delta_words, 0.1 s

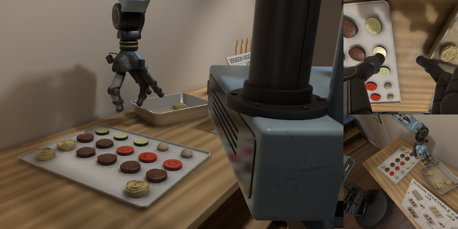R -136 292 1034, 0 100 0, 63 0 77, 68, tips 0 -47 176, 30 124 157, 0 44 178, -30 124 157. Camera 398, 1 31 95, 100 -2 0

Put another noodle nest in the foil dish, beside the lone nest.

R left 41 down 6 near 41 cw 7 open 1t500500500i500500500m500500500r500500500
